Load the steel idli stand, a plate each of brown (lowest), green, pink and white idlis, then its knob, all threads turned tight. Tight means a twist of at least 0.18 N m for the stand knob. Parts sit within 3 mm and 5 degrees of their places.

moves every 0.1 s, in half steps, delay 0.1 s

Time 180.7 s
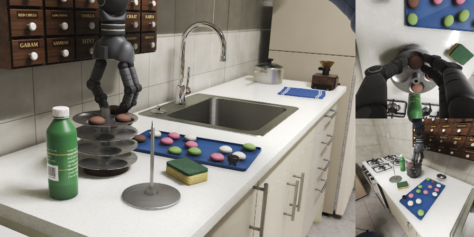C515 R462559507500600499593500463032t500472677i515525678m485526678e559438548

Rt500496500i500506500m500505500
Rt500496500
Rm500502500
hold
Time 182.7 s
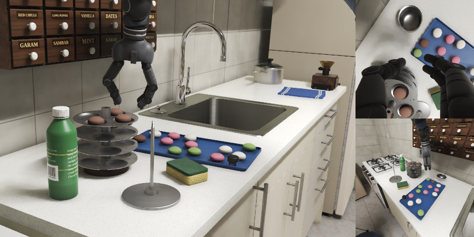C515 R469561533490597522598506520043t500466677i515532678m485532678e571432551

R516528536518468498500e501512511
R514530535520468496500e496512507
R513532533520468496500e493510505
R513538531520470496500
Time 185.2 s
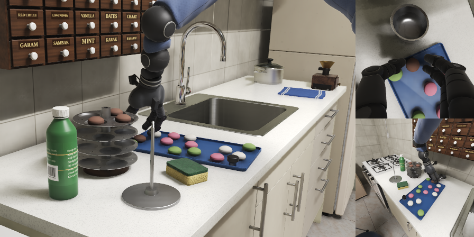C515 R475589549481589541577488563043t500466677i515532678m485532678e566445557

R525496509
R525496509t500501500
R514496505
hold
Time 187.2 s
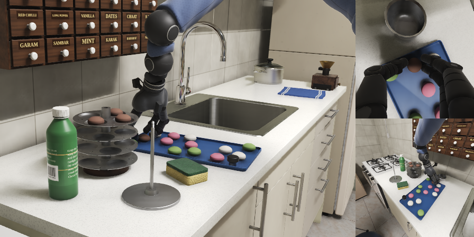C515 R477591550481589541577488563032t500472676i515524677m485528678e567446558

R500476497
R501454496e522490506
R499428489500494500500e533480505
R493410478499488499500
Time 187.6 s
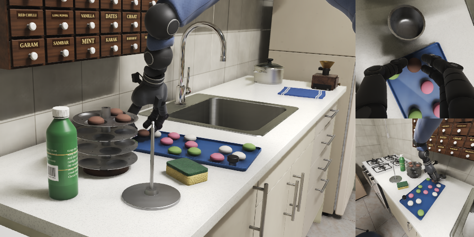C515 R476585550480589541577488563033t500471676i515525677m485528678e569444558

R483406463499480499500
R475412447499476499500
R467422435499474499500
R462432428499474499500
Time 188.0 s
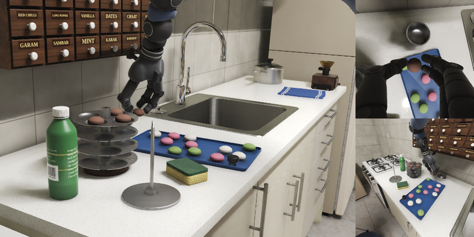C515 R472567542475590536566488574033t500471676i515525677m485528678e575436556

R459438423499474499500
R458446419500474500500e481498488
R455456416500474500500e473518500
R455466416499472501500e469518496
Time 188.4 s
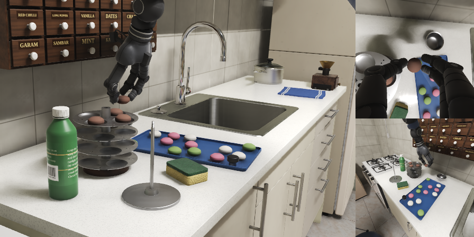C515 R463555525469590531551488585033t500471676i515525677m485528678e573430550

R453476412500472503500t500503499i500499500e460524496
R453486409502474504500t500502499e453522490
R456500414501480501500e445524483
R461506424500486503500t500503499e446534489
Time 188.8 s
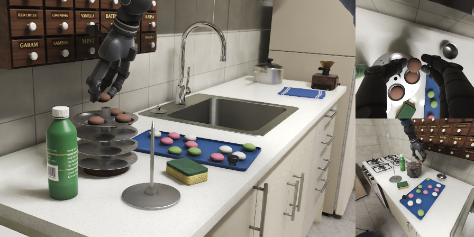C515 R452551508463589525535488593032t500471676i515524677m485528678e565433547

R475516450499492501500t500502500e457538499
R489526476i500501500m500497500e472530504
R500526492
R503522494
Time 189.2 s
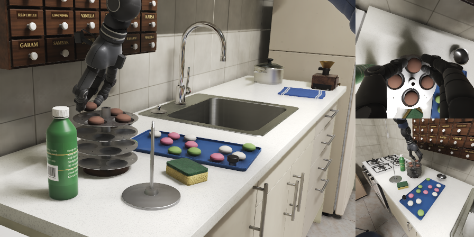C515 R447556499462589524530488595033t500471676i515525677m485528678e556437545

R503510497
hold
hold
hold
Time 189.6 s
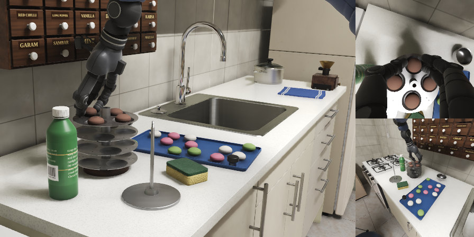C515 R447558499462589523530488595033t500471676i515525677m485528678e555439545

hold
hold
R503498500
hold
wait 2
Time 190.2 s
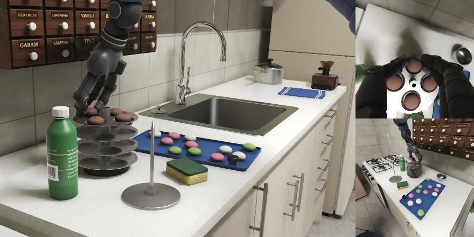C515 R447558499462589523530488595033t500471676i515525677m485528678e555439545

Rt500501500m500498500
Rt500499500m500499500
Rt500498500i500502500m500502500
Rt500497500i500503500m500503500
Rt500497500i500504500m500504500
hold
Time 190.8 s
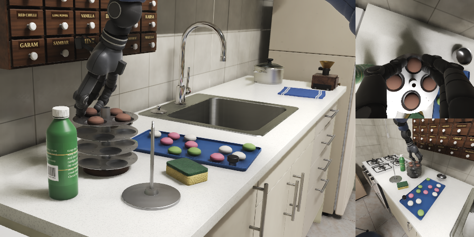C515 R447558499462589523530488595036t500469677i515527677m485529679e555439545

Rt500498500
hold
R503486497
R503464497t500499500
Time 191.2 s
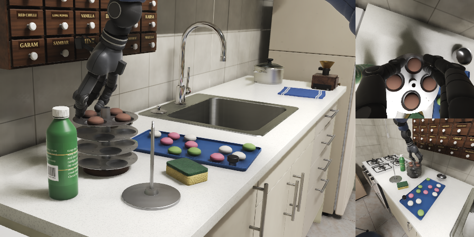C515 R447558499462589523530488595042t500467677i515529677m485532679e555439545

R503452497496506502500i500501500
R503456497490518505500t500501500i500502500
R506470497485528505500t500501500e509510517
R504480498482532505500
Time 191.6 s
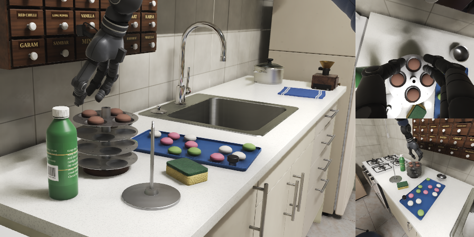C515 R448551499462590522538493592042t500467677i515531677m485532679e558436545

R504484498481532507500
R504486498481532507500
R506486497482532505500
R507488495482532505500
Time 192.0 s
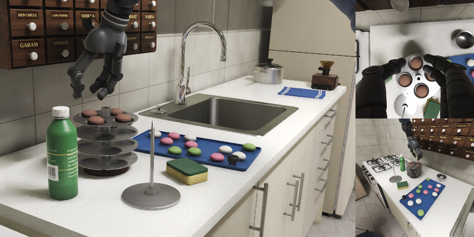C515 R448548499463591518558508581042t500467676i515531677m485532679e560438549

R507488495482532505500
R506490497482534505500e505522518
R504490498483534504500
R507492498482532502500
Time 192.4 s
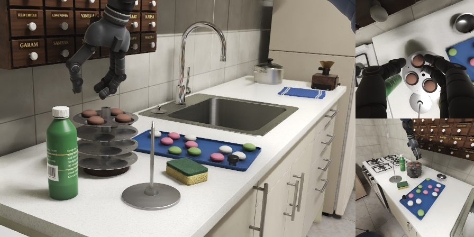C515 R449546499463592515575520563042t500467676i515531677m485532679e562440551

R508492497482532502500
R508492497482532502500
R506492497483532504500
R507492498482532502500
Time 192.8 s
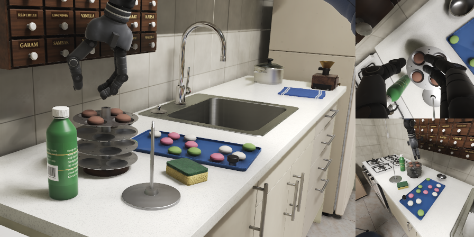C515 R450545499465593511587528540042t500467676i515531677m485532679e564442554

R508494497482534502500e507522519
R508492497482534502500e504524520
R508494497483532501500e504520517
R508494497483532501500e505518515
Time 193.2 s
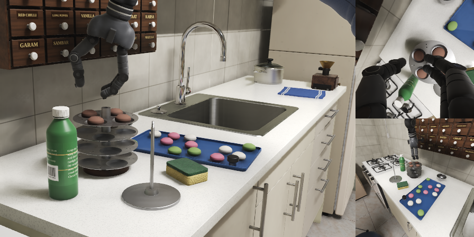C515 R451544498465593507593534514042t500467676i515531677m485532679e565445557

R507494495483534501500
R508494497483534501500
R508494497483532501500
R508494497482532499500
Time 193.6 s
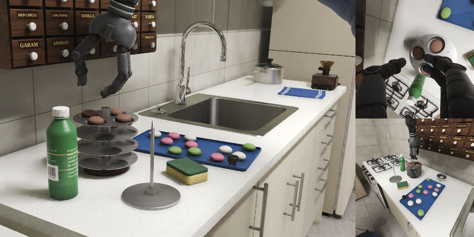C515 R453544498466594504593534487042t500467676i515531677m485532679e567447559

R508494497483534498500
R508494497483534498500e504522514
R510494495484532499500
R510496498483532498500
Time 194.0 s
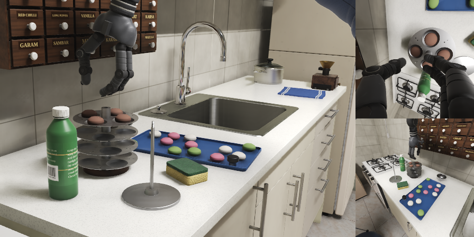C515 R454543498467594500587530461042t500467676i515531677m485532679e568450561

R510496498483534498500
R508498497483534498500
R510498495484534497500
R508498497484534497500
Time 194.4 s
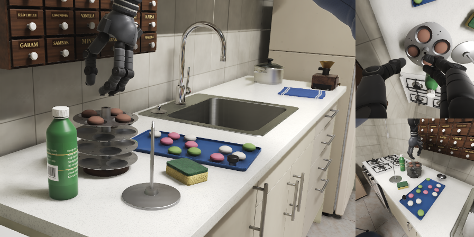C515 R455543498468595496575523438042t500467676i515531677m485532679e570452564

R508498497484534497500e505524515
R508498497484532497500
R510500498484532497500
R510500495484534497500
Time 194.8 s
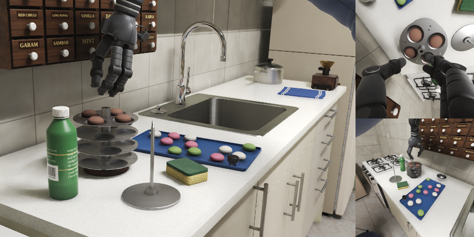C515 R457543498469595493558513419042t500467677i515531677m485532679e571456566

R510504495483534495500
R510504495484534494500
R510508498484532494500
R508512497486532495500e509506508
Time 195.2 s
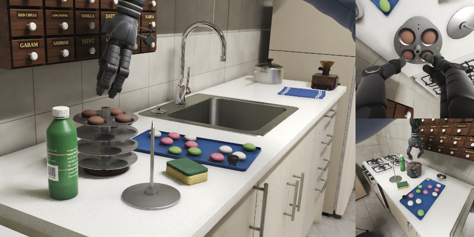C515 R458545497470595489536501407042t500467676i515531677m485532679e573458568

R507518498487528496500e509502505
R506522497491518498500e503508506
R504522498496510499500e500518508
R503510497
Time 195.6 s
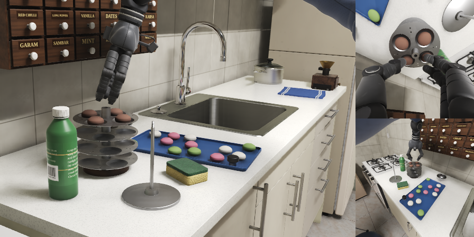C515 R460550497471595486520492402042t500467676i515531677m485532679e574459569

R503500497
hold
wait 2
Rt500504500i500497500m500494499
Rt500505500
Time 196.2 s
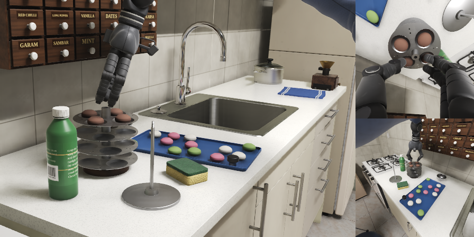C515 R460550497471595486519492402042t500467676i515531677m485532679e574460570

Rt500505500i500496501m500494500
Rt500505500i500496501m500495500
Rt500503500i500496500m500497500
Ri500499500
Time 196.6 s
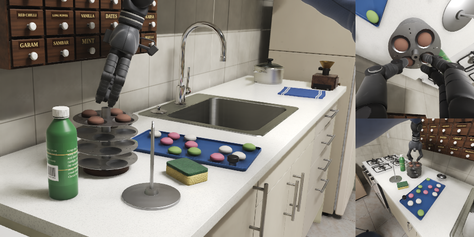C515 R460550497471595486519492402031t500473676i515527678m485525678e574460570

R501498499t500505499i500497499m500496499
R503510497t500501500i500499500m500499500
R503522497499500499500t500499500i500498500
R503526497
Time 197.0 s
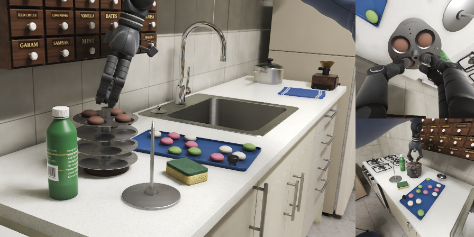C515 R460552497471595486519492402024t500477676i515524678m485522678e574460570

R501524499m500501500
R503518497
R504512498
hold
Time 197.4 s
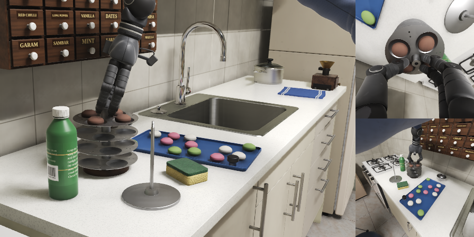C515 R460557497471595486519491402026t500475676i515524678m485523678e573462570

R503500497
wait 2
R501496499t500504500i500496500m500496500
hold
Rt500504500i500495500m500495500
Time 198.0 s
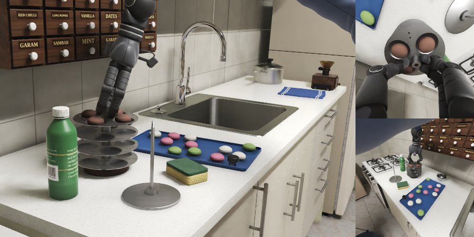C515 R460558497471595486519491402025t500476676i515523678m485523678e573462570

Rt500504500i500495500m500495500
Rt500504500i500495500m500495500
Rt500504500i500495500m500495500
Rt500504500i500501500m500500499
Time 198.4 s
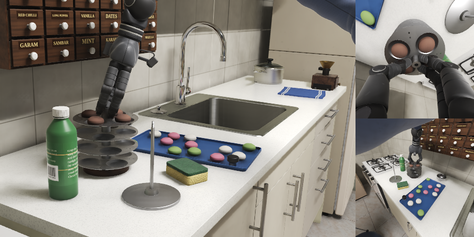C515 R460558497471595486519491402014t500481676i515517678m485517678e573462570

Rt500503499i500497499m500497499
Rt500510495i500491496m500491496
Rt500516492i500485494m500485494
R503494497t500517492i500485494m500485494
R503472497
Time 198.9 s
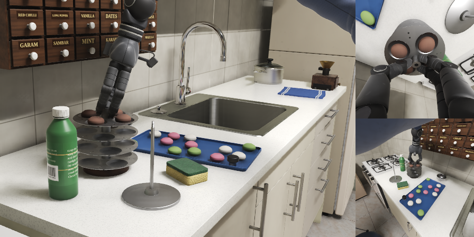C515 R460558497471595486519491402009t500484675i515516678m485516677e573462570

R505450494
R517432481e511482497
R531430463500496500500e511482497
R544442445500494500500e510482495
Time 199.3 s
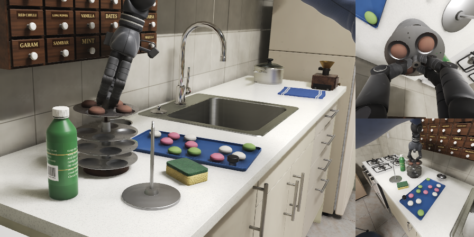C515 R461550496471595486519491402009t500484675i515515677m485515677e575459570

R555462434501492499500e505482494
R561480426501490499500
R561486423500488500500
R563490425500488500500
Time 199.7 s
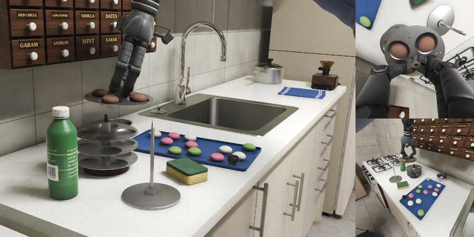C515 R471542483472595485524492403009t500484675i515515677m485515677e576454568

R563492425499490499500
R563492425499490499500e494492492
R560496425499492499500e491494492
R552504437499494499500e490496493
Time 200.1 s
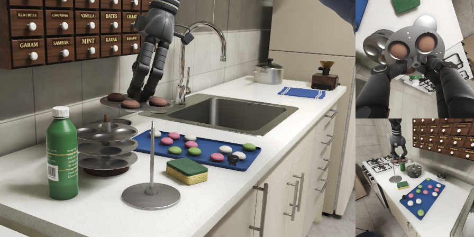C515 R484541468473595483531492405009t500484675i515515677m485515677e576450565

R540508453e491498495
R521504473
hold
R503496497
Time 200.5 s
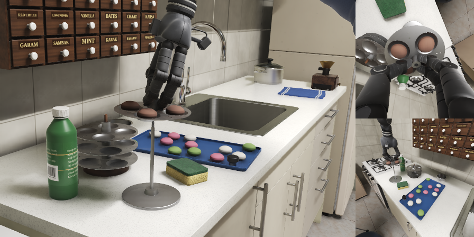C515 R492543458474595482534492406009t500484675i515515677m485515677e573448563

hold
hold
hold
R501494496
hold
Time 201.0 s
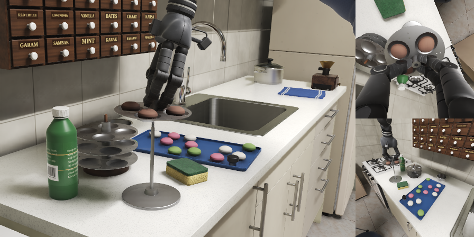C515 R492543458474595482534491406009t500484675i515515677m485515677e573448563

R501496496
hold
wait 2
R503502497501500499500
R503510497501500496500
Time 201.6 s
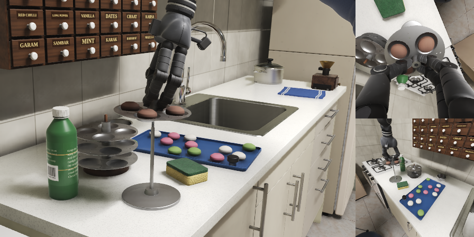C515 R491543457474595482534491406009t500484675i515515677m485515677e573448563

R501516496
R501516499501500499500
R503516500
R504514498
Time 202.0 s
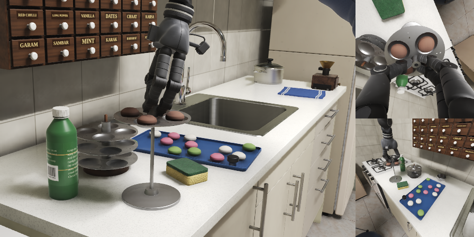C515 R491546457476595482534491406009t500484675i515515677m485515677e571448562

R503514497
R503512497
R503506497
hold
